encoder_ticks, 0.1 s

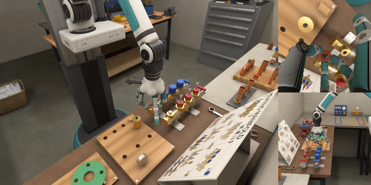R joints -3 44 99 -1 37 -72, 605 29 103, -1 -1 -100, 24 97 -1, 25, tips 0 -21 145, 90 -29 145, 12 17 146, -12 16 146, -100 -33 140. Torso joints 785. Base. Camera 997 -326 585, -64 47 -61, 62 78 -5
2012,2549,3179,2040,2469,1223,25,0,-21,145,90,-29,145,12,17,146,-12,16,146,-100,-33,140,785,0,0,2048

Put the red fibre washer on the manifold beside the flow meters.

1982,2585,3079,2048,2528,1150,10,0,-12,141,90,-29,145,8,11,142,-7,9,142,-100,-32,140,785,0,0,2048
